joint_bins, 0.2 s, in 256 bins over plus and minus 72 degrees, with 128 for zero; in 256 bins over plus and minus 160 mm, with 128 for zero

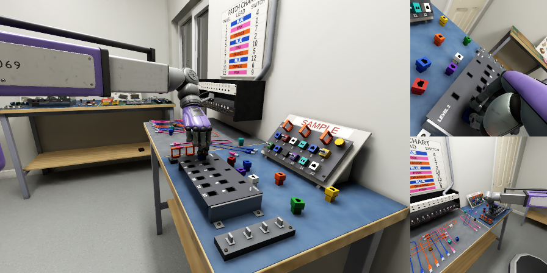R joints -36 86 143 -33 -103 115, 581 262 72, 0 0 -100, 15 -99 0, 0, tips 15 40 121, 23 61 122, 6 49 122, -8 30 75, -18 31 68. Torso joints 692. Base. Camera 456 -276 285, 23 93 -29, 97 -24 2

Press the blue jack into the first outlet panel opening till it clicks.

128 130 127 128 127 127 0 128 126 129 128 129 129 129 130 129 128 128 128 128 128 128 128 128 128 128
